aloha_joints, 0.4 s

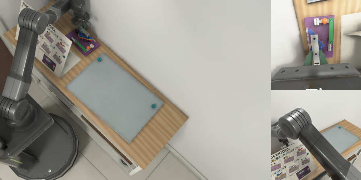R joints -23 62 52 0 67 115, 699 201 953, 0 0 -100, -100 3 0, 22. Torso joints 539. Base. Camera 96 -619 2376, 35 18 -92, 67 -73 11
[-0.402, 1.076, 0.905, 0.003, 1.162, 2.000, 0.20, 0.539, 0.000, 0.000, 0.000]

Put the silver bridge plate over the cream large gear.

[-0.399, 1.075, 0.907, 0.003, 1.160, 1.997, 0.00, 0.539, 0.000, 0.000, 0.000]
